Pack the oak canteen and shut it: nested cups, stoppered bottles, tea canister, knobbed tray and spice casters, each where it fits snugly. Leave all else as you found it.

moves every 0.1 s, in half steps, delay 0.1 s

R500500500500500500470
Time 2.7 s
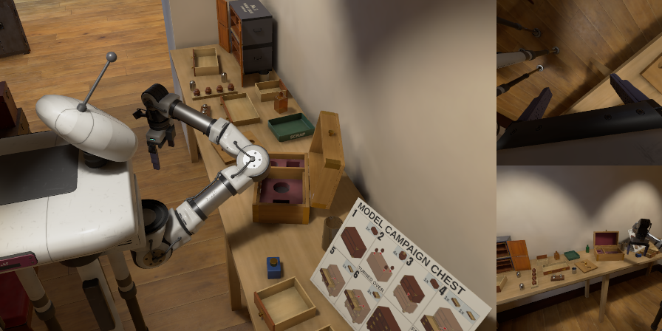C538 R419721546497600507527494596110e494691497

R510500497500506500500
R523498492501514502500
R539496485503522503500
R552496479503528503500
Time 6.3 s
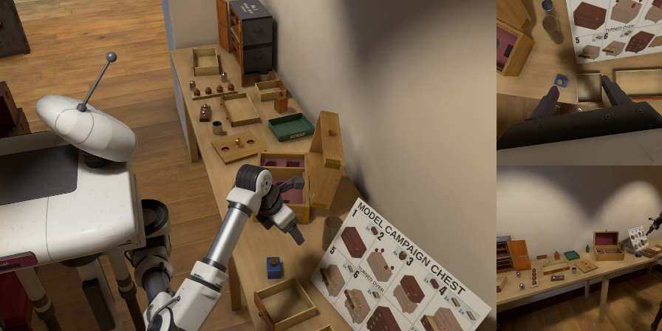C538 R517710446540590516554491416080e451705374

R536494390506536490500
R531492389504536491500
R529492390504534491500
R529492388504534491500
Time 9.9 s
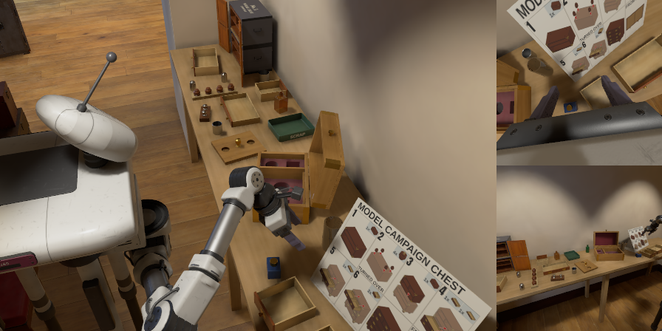C538 R523715453558582501504499400080e450701375

R482512605501488504500
R482512605502490501500
R482512600501490502500e576480556
R482512592501490502500e585500559
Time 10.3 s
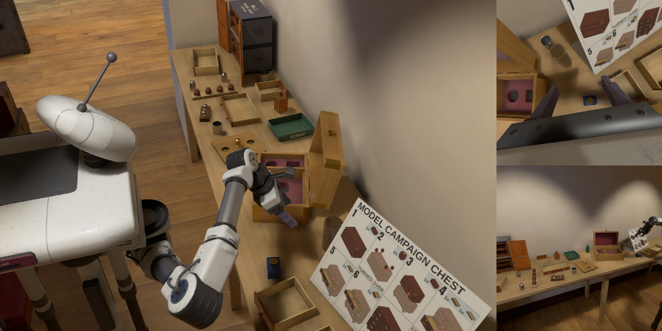C538 R519718475556583506512500401080e463692385

R487510574500492500500e564498551
R492506552500494500500
R495502526
hold
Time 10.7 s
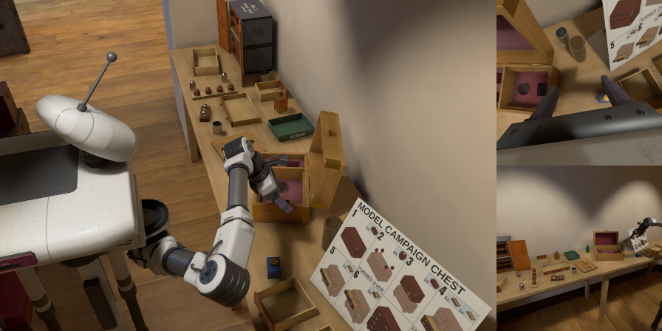C538 R516720490555583509517499401080e477690396

hold
hold
hold
B504503503
B513510511
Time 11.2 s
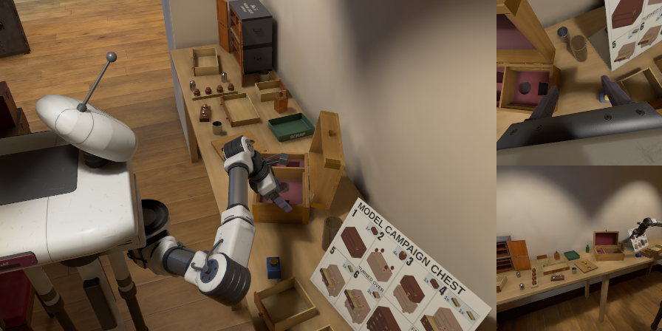C538 R516720490555583509517500401080e477690396

B526519522
B536526531
B540529534
B535527530
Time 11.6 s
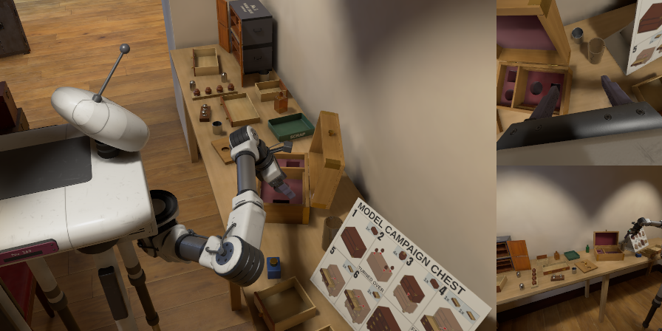C538 R520720508554583513523500403080e487690412

B525519521
B512509510
B503503504
B500506504
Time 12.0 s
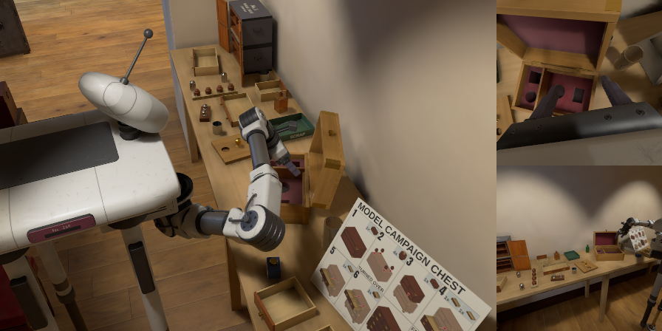C538 R525720530553583516529499404080e498690432

B503512509
B506519513
B508524517
B510529520
